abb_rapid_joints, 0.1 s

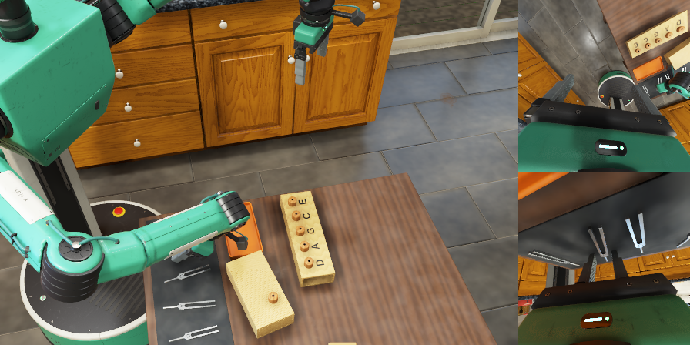R joints 84 17 -108 86 -69 101 -141, 471 -94 16, -57 -32 -76, 50 -87 -1, 30. L joints 124 46 -109 87 113 -97 38, 620 311 360, 0 0 -100, 0 -100 0, 110. Torso joints 600. Camera 992 -628 1132, -31 58 -75, 88 47 -1
T_ROB_R: MoveAbsJ [83.6,17.1,-108.3,86.4,-69.2,100.6,-141.3], vmax, fine, tool0;
T_ROB_R: g_MoveTo 29.8;
T_ROB_L: MoveAbsJ [124.0,45.7,-109.1,86.6,112.7,-97.4,38.4], vmax, fine, tool0;
T_ROB_L: g_MoveTo 110.0;
Set_torso [599.9];

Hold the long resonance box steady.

T_ROB_R: MoveAbsJ [83.5,17.1,-108.4,86.3,-69.3,100.7,-141.4], vmax, fine, tool0;
T_ROB_R: g_MoveTo 0.0;
